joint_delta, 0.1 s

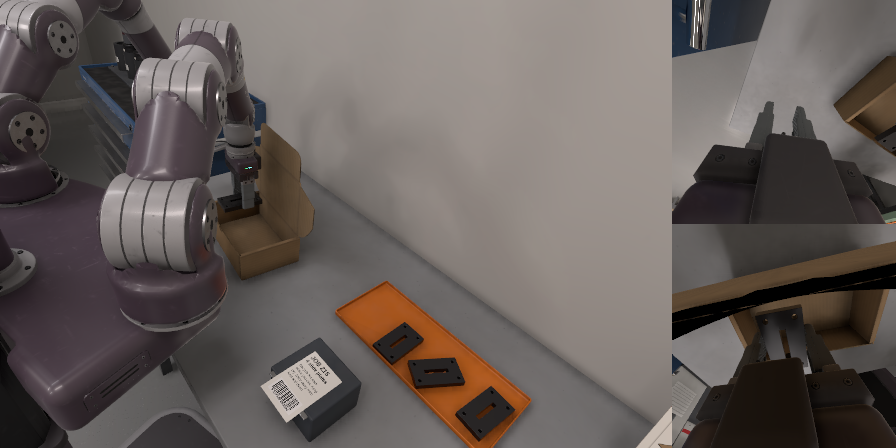R joints -35 54 17 66 -1 44 60, 469 98 125, -1 -2 -100, -41 -91 2, 55. L joints 21 47 6 90 -1 38 -20, 480 356 161, -3 -1 -100, 1 -100 1, 30. Torso joints 785. Base. Camera -141 -523 683, 71 39 -59, 54 -83 9

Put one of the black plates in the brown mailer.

R497574503451502465500490 L500500500500500501500500 B500500500
